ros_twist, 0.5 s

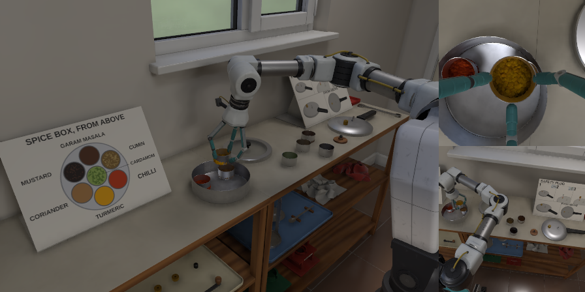R 625 27 102, 25 1 -97, -43 -89 -12, 52, tips 0 -36 199, 31 20 200, -21 12 197. Base. Camera -110 709 656, 66 -59 -46, -66 -75 0

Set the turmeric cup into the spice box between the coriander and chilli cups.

twist: {linear: {x: 0.035, y: 0.049, z: -0.007}, angular: {x: 0.00, y: 0.00, z: -0.07}}
gripper: {position: 0.036}
thumb: {thumb_x: 0.000, thumb_y: 0.000, thumb_z: 0.000}
index: {index_x: 0.000, index_y: 0.000, index_z: 0.000}
middle: {middle_x: 0.000, middle_y: 0.000, middle_z: 0.000}
cmd_vel: {linear: {x: 0.000, y: 0.000}, angular: {z: 0.000}}
